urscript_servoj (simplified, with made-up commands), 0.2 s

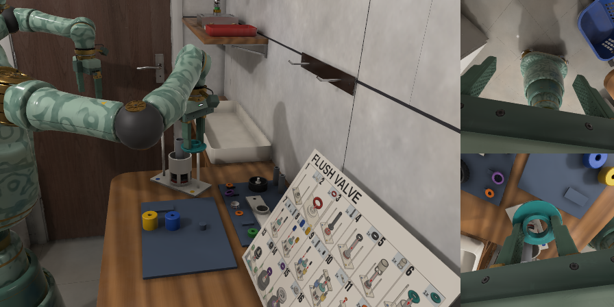R joints 87 73 -66 106 138 -130 -16, 437 -408 186, 0 0 -100, -100 -9 0, 39. L joints 122 38 -106 108 -104 100 -145, 456 161 201, 0 0 -100, 0 -100 0, 110. Torso joints 317. Base. Camera -232 -1150 594, 68 61 -40, 68 -73 3
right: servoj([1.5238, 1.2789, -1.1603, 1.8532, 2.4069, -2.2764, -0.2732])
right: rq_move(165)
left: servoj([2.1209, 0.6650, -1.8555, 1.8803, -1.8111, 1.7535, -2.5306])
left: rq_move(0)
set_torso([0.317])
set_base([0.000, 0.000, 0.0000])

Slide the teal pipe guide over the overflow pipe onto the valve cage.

right: servoj([1.6012, 1.1499, -1.2039, 1.8408, 2.4641, -2.3337, -0.1124])
right: rq_move(179)
set_base([0.000, 0.000, 0.0003])
